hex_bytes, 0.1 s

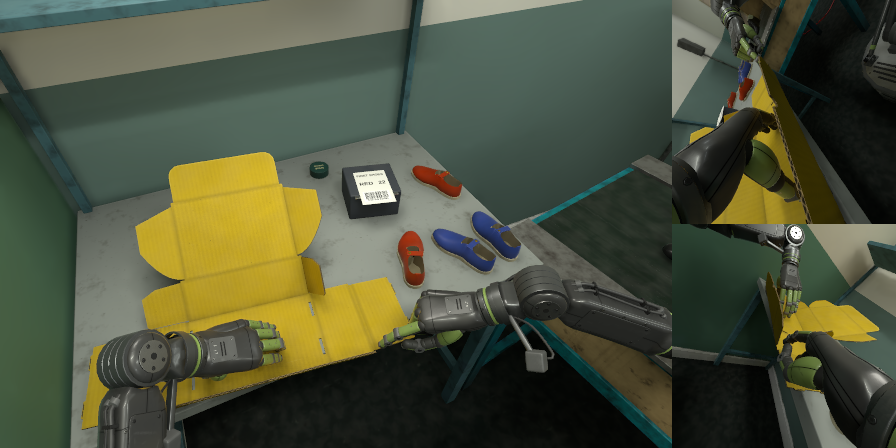R 144 636 336, -32 95 1, -94 -32 7, 0, tips 33 78 95, 29 110 121, 6 40 64, -10 38 59, -22 37 55. L -151 642 304, -7 94 34, -96 3 -28, 96, tips 14 13 122, 21 -103 125, 4 -106 125, -13 -107 122, -28 -104 102. Base. Camera 657, 0 71 71, 100 -1 0

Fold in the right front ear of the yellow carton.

84C881834800800800FFF8008008008008008008008008008008008008008008008037FF7FD80080080015E800800800800800800800800800800800800800800800800800800
